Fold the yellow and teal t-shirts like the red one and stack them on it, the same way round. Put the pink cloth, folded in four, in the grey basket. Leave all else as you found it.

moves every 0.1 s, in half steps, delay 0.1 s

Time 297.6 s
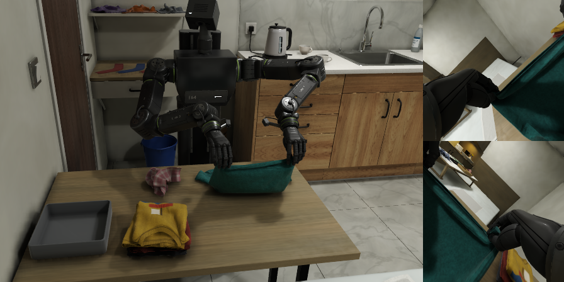C525 R516648520513593465533462413000t514543600i520550605m503547604r490543603l477545592e441643592 L571648528502593463495537593000t510453599i520456604m503448607r490458602l477456592e608594627

R498500501500500500500
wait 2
R498492505 L498492505
R495484510500498500500 L497486510
R494472519497498499500 L496472520497502499500
R492458530497496499500 L494458532497504499500
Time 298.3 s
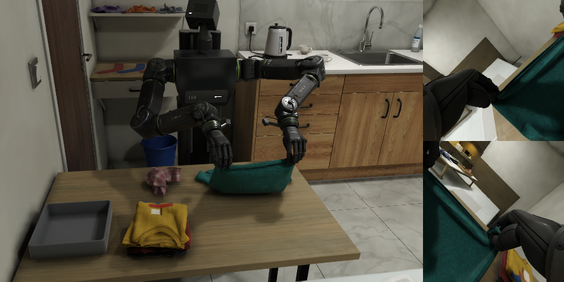C525 R515647520514593465533462414000t514543600i520550605m503547604r490543603l477545592e441643592 L570647528502593463495537593000t510453599i520456604m503448607r490458602l477456592e608594627

R490446544496494499500 L492444545496508499500
R486436558495492498500e471486497 L489436559496510499500
R483442572495492498500e459484497 L487442572494512500500
R482452582495490498500e446476498 L485452584494512500500
R481470591497490499500e435466497 L483470591498514501500
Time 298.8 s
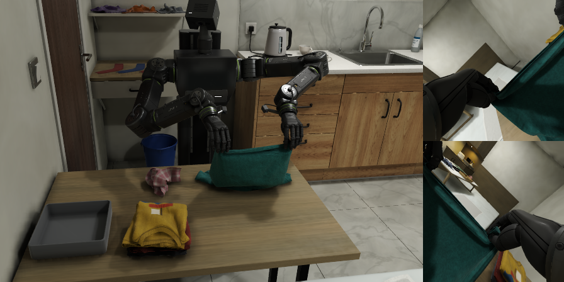C525 R514637530516591462536459416000t514543600i520550605m503547604r490543603l477545592e436641592 L569637538500591459500541591000t510453599i520456604m503448607r490458602l477456592e613590635

R480484596501492502500e434460498 L483484597502514499500
R479494603505492502500e434452498 L480494602504514501500
R478498607505492502500e435438497 L480498607506514500500
R478500607507492502500e433418496 L481500608506514500500
R479500603507494502500e441404495 L481500604506514500500
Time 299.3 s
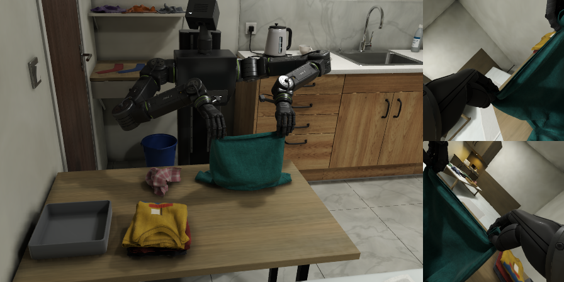C525 R511634549518591463541459419000t514543600i520550605m503547604r490543603l477545592e424633591 L565634557496592460508540591000t510453599i520456604m503448607r490458602l477456592e620591648

R481502591508494504500e450406496 L484500593504512501500
R482502576e468416499 L487500579504510499500
R486502558e477436500 L491500558
R489502540e485454501 L493500541504504499500
L493500523
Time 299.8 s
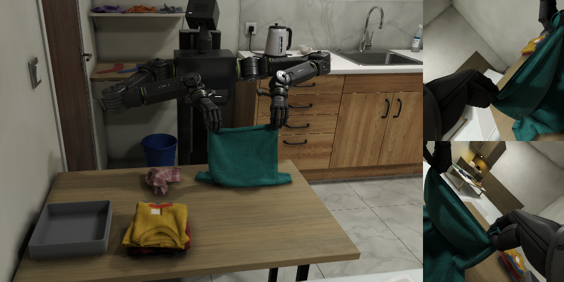C525 R508634564518592466544461419000t514543600i520550605m503547604r490543603l477545592e415617591 L563634573494592462514538591000t510453599i520456604m503448607r490458602l477456592e625595660

L496498512502502499500
hold
R497498503
hold
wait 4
B497500500
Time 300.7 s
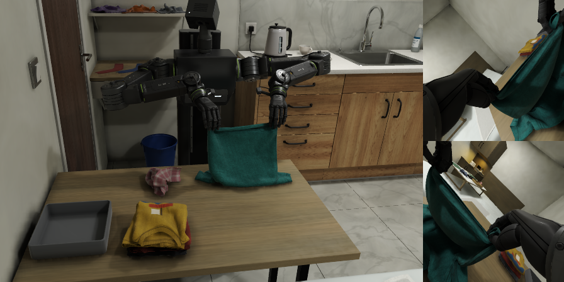C525 R507634566518593467544462419000t514543600i520550605m503547604r490543603l477545592e414614591 L562634574494593463515537592000t510453599i520456604m503448607r490458602l477456592e625595662

B487502500
L499498504 B473504500
B459506501
B449507501
B442507501
